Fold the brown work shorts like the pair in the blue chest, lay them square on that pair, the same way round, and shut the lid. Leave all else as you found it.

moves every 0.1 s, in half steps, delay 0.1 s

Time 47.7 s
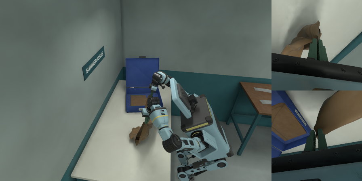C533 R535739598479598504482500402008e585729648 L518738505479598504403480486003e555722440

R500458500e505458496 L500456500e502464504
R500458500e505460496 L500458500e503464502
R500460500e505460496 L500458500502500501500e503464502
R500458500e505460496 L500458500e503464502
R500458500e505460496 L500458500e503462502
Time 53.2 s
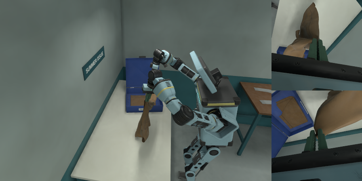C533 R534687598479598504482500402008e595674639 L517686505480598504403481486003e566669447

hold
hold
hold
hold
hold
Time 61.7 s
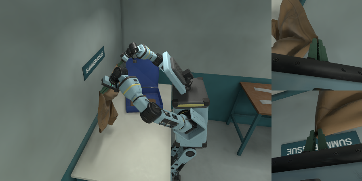C533 R456665610437577512482500402009e551664636 L436665501437577512423441474003e518662445

B510502500
hold
hold
hold
hold
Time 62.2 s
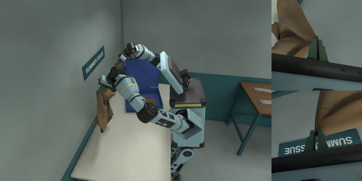C533 R454664610436576512482500402009e545664636 L434664501436576512424440474003e512662445

hold
hold
hold
hold
hold
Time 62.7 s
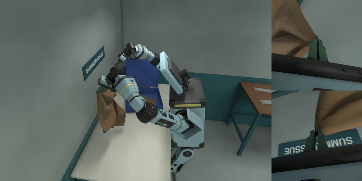C533 R453665610437576512482500402009e545664636 L433664501437576512424441474003e512662445

R500500500500500500500 L500500500500500500500
R500500500 L500500500
hold
hold
hold
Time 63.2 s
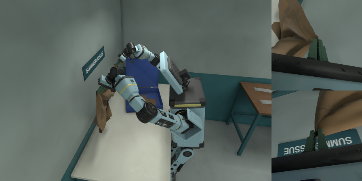C533 R453665610436576511483500402009e545664636 L433664501437576513424441474003e512662445

hold
hold
hold
hold
hold
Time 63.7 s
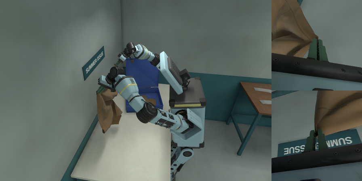C533 R453665610436576511483500402009e545664636 L433664501437576513424441474003e512662445

hold
hold
hold
hold
hold
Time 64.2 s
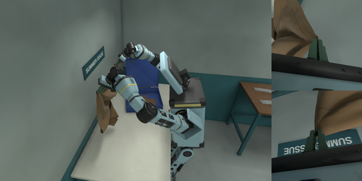C533 R453665610436576511483500402008e545664636 L433664501437576513424441474003e512662445

hold
hold
hold
hold
hold
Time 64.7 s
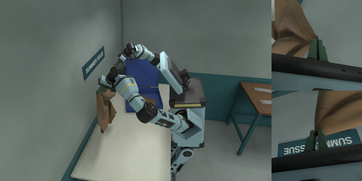C533 R453665610436576511483500402008e545664636 L433664501437576513424441474003e512662445

hold
hold
hold
hold
hold
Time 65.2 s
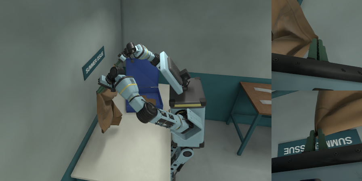C533 R453665610436576511483500402008e545664636 L433664501437576513424441474003e512662445

hold
hold
hold
hold
hold
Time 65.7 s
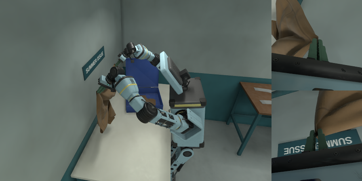C533 R453665610436576511483500402008e545664636 L433664501437576513424441474003e512662445

hold
hold
hold
hold
hold
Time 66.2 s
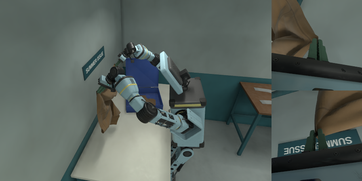C533 R453665610436576511483500402008e545664636 L433664501437576513424441474003e512662445

R480504502502502504500 L481504500500498504500
R460506504502502508500 L460506504501498510500
R447508506503500511500 L447510506500500512500
R447508506502500513500 L449508504500500512500
R449506504502500513500 L450506505502498513500
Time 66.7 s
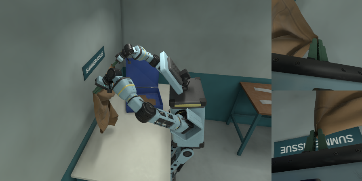C533 R445666610432572512483500402008e542665634 L425666502432572513427436474003e510663447

R451506503503500511500 L452504506502498513500
R451506503503502511500 L451506503502500513500
R451508503503502511500 L454510502501500510500
R472516499 L474516501
R497524498 L497522498
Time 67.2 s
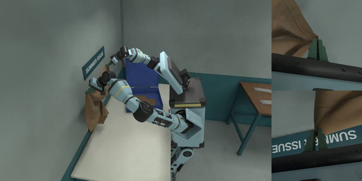C533 R432667611425565514482500402008e537668629 L413668504426565514434430473003e507666452

R511524497498500499500 L509524496
R514526497 L512526496
R510528495499500497500 L510528495499500497500
R508530495 L507528492
R509526496499500497500 L508526495499500497500
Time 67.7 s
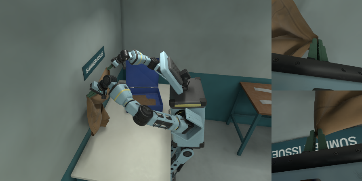C533 R434675609426566513483500402008e538671633 L415675503426566514433431473003e507669447

R511526497499500497500 L510526495499500497500
R519528493499500495500 L519526493498500496500
R527532491500500493500 L526530488497502493500
R532532486499500490500 L530532485498502492500
R532532486499502490500 L533532485498502492500
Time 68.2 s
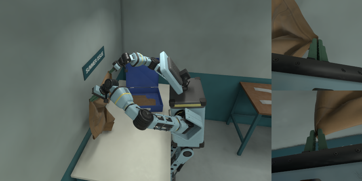C533 R439682608429569513483500401008e539674637 L419682501429569513430433474003e507672442

R532532489498502492500 L532532486495502492500
R532532489498500492500 L532532486495502492500e511500474
R532532489499500490500 L532532486496504491500e512502472
R532532486499500490500 L532530486496504491500
R532534486498500492500 L532534486496502491500
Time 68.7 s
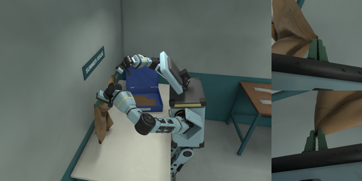C533 R447691604435575512482500402008e541676641 L428691497435575513425438478003e509674434

R531532488498500492500 L532534486497502493500
R531532488498500492500 L531532488497502493500
R532532486499500490500 L532530486496504491500
R533532488499500490500 L532532486496504491500
R532532489498500492500 L530532485496502491500
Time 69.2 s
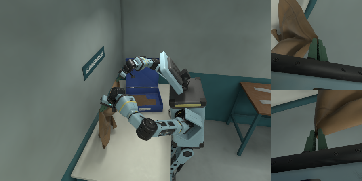C533 R455700601441580510483500402008e543678644 L436700494441580512420443482003e511677428

R531532488498502492500 L531532488496502491500
R531532488499502490500 L532530486496504491500
R533532488499500490500 L532532486497504493500
R533532488498500492500 L530532485497502493500
R532532486500500493500 L532532486496502491500
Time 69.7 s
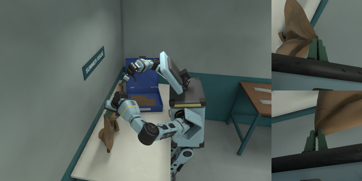C533 R464709597448585509482500402008e544680647 L444709490447584511415449486003e514680422

R531532488500500493500e504502505 L532532486496502491500
R531532488499500490500 L532534486496504491500
R533530488499500490500 L532532486496504491500
R533532488498500492500 L532530486495502492500
R532532489498500492500 L532532486495502492500
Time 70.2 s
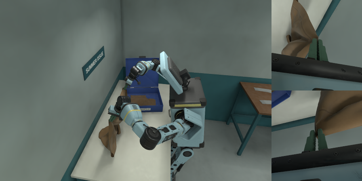C533 R472718594454588508482500402008e545682648 L453718487454588510411455490003e516684417

R531532488498500492500 L532532486496504491500
R532532486499500490500 L532532486496504491500e512506484
R532532486499500490500 L532532486498502492500e512506484
R532530486498500492500 L532530486497502493500e511508486
R532532489498500492500 L532532486496502491500
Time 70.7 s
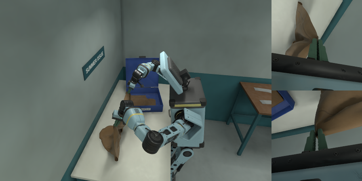C533 R480727590461592507483500402008e545685650 L461727483461592508408462493003e519686412

R532530489498500492500 L532530486496504491500
R533534488499500490500 L532534486496504491500
R532532486499500490500 L530532485495502492500
R532530486500502493500 L530530485495502492500
R531532488500502493500 L532532486496504491500
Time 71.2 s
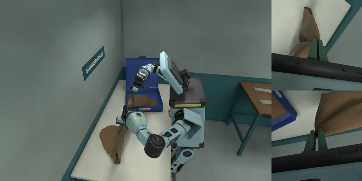C533 R489735587469595505483500402008e545688651 L469735480468595506405468497003e522690409

R531532488498500492500 L532532486496504491500
R531530488498500492500 L530530485498502492500
R520518494499500495500 L519518493
hold
L500498500498500499500
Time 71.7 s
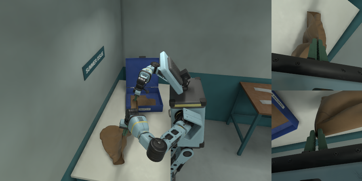C533 R496742584474597504482500402008e544691651 L476742477474596505403474499003e524693405

hold
hold
hold
hold
hold
